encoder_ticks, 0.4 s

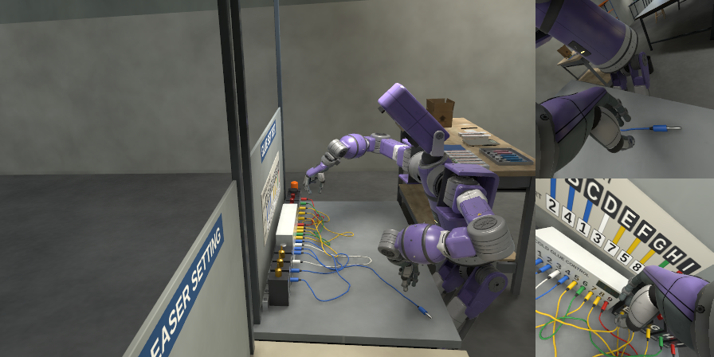R joints 117 86 -86 124 65 -71 52, 462 -349 225, 0 0 -100, 98 -18 0, 27, tips 15 26 124, 23 68 126, 6 67 126, -10 40 66. L joints 121 81 -120 129 114 -73 -96, 241 247 87, -2 3 -100, 71 70 0, 26, tips 14 -26 124, 24 -68 126, 6 -67 125, -10 -40 66. Torso joints 444. Base. Camera 745 1429 899, -4 -95 -32, -100 6 -5
3378,3022,1066,3458,2787,1241,2643,27,15,26,124,23,68,126,6,67,126,-10,40,66,3426,2964,678,3519,3344,1216,957,26,14,-26,124,24,-68,126,6,-67,125,-10,-40,66,444,0,0,2048

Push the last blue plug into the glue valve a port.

3378,3021,1066,3458,2786,1242,2643,27,15,26,124,23,68,126,6,68,126,-10,41,65,3380,2922,653,3548,3258,1161,832,27,15,-27,124,25,-67,125,6,-67,125,-10,-40,66,444,0,0,2048
